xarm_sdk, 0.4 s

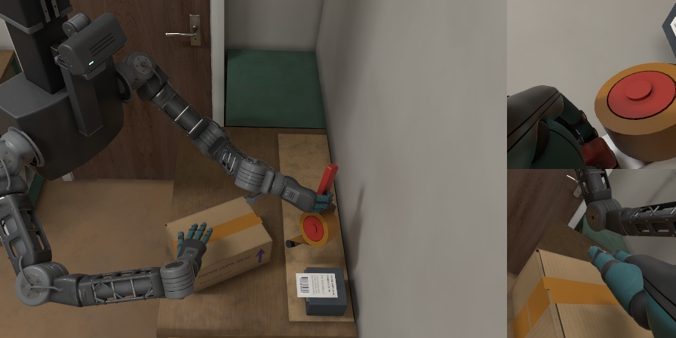R 521 -71 159, -10 20 -97, -40 89 22, 29, tips 55 104 75, 27 143 97, 4 154 102, -17 141 102. L 729 254 276, 35 82 -46, -94 33 -13, 16, tips 18 -30 125, 23 -60 125, 4 -60 125, -12 -60 119. Base. Camera 1036 -591 1398, -35 55 -76, 81 58 5
right.set_servo_cartesian([521.1, -70.8, 158.9, 167.0, -0.3, -155.7])
right.set_gripper_position(259)
right.move_thumb(55.2, 103.9, 74.7)
right.move_index(26.6, 142.9, 96.9)
right.move_middle(4.2, 153.5, 102.2)
right.move_ring(-17.1, 141.3, 102.1)
left.set_servo_cartesian([729.4, 253.9, 276.4, -164.5, 61.6, -95.7])
left.set_gripper_position(140)
left.move_thumb(18.0, -29.6, 124.6)
left.move_index(22.7, -60.4, 125.5)
left.move_middle(4.1, -60.4, 125.3)
left.move_ring(-12.5, -60.2, 119.4)
base.move(0.0, 0.0, 0.0)

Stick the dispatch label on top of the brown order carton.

right.set_servo_cartesian([521.5, -71.1, 158.9, 167.0, -0.3, -155.7])
right.set_gripper_position(258)
right.move_thumb(54.9, 104.4, 74.7)
right.move_index(26.7, 142.4, 97.5)
right.move_middle(4.2, 153.5, 102.3)
right.move_ring(-17.4, 144.4, 98.0)
left.set_servo_cartesian([736.2, 251.5, 273.3, -168.3, 61.8, -93.1])
left.set_gripper_position(6)
left.move_thumb(15.8, -64.1, 109.5)
left.move_index(19.7, -42.4, 117.5)
left.move_middle(4.7, -51.3, 121.6)
left.move_ring(-12.3, -55.1, 118.1)
base.move(-0.1, -0.2, 0.0)
